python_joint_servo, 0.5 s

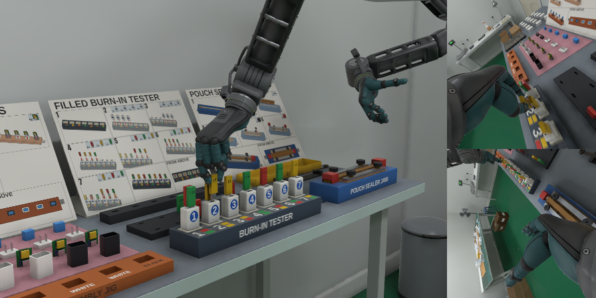R joints -53 16 -16 126 63 -88 18, -13 -21 257, -84 54 2, 38 62 -68, 96, tips 15 -12 123, 21 106 124, 4 106 125, -13 107 122. L joints -10 85 -50 113 11 -62 138, 272 532 137, 0 0 -100, -38 -93 0, 4, tips 15 -34 124, 15 -62 125, 7 -45 63, -10 -42 56. Torso joints 593. Base. Camera -150 1523 391, 37 -91 -18, -93 -37 0
right.servo_j([-0.921, 0.276, -0.279, 2.201, 1.092, -1.533, 0.320])
right.gripper.move(0.096)
right.move_thumb(0.015, -0.012, 0.123)
right.move_index(0.021, 0.106, 0.124)
right.move_middle(0.004, 0.106, 0.125)
right.move_ring(-0.013, 0.107, 0.122)
left.servo_j([-0.177, 1.491, -0.878, 1.972, 0.186, -1.083, 2.410])
left.gripper.move(0.004)
left.move_thumb(0.015, -0.034, 0.124)
left.move_index(0.015, -0.062, 0.125)
left.move_middle(0.007, -0.045, 0.063)
left.move_ring(-0.010, -0.042, 0.056)
torso.move(0.593)
base.move(0.000, 0.000, 0.000)

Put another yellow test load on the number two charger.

left.servo_j([-0.174, 1.462, -0.877, 1.953, 0.163, -1.087, 2.402])
left.gripper.move(0.000)
left.move_thumb(0.017, -0.047, 0.120)
left.move_index(0.018, -0.049, 0.121)
left.move_middle(0.007, -0.044, 0.063)
